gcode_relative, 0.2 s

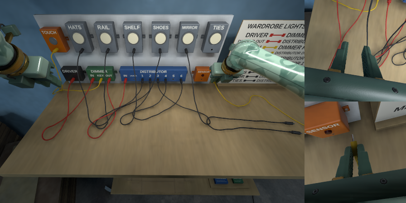R 680 -292 88, 51 1 -86, -1 -100 -2, 10. L 507 319 203, 52 1 -85, 0 -100 -1, 27. Base. Head 0 45. Camera 158 0 470, 71 0 -71, 0 -100 0

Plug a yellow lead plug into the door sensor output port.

T1 G91 G1 X0.6 Y7.9 Z-3.6 A0.0 B0.0 C0.0 S0.0
